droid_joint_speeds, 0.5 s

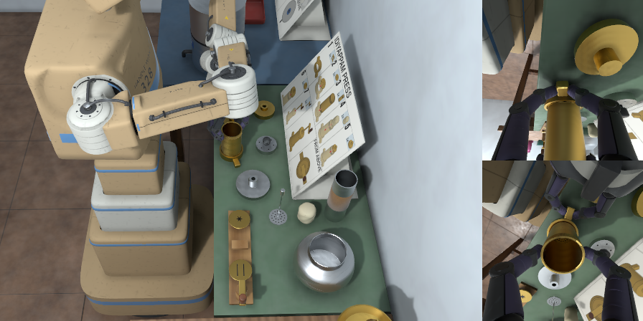R joints 97 -10 -106 92 -73 5 158, 311 -10 102, 0 0 -100, 84 55 0, 53, tips 0 -35 146, 0 35 146. L joints 73 25 -113 114 -33 -31 -3, 296 39 15, 15 -49 -86, 95 30 0, 12, tips 0 15 145, 0 -14 146. Torso joints 492. Base. Camera 277 -942 1219, 4 59 -80, 100 -3 3

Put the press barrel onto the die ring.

[0.05, 0.00, -0.06, 0.02, 0.07, 0.05, -0.55, 0.43, 0.000, -0.037, 0.004, 0.000, 0.050, 0.006, 0.00, 0.00, 0.00, 0.00, 0.00, 0.00, 0.00, 1.00, 0.000, 0.000, 0.000, 0.000, 0.000, 0.000, 0.000, 0.000, 0.000, 0.000]
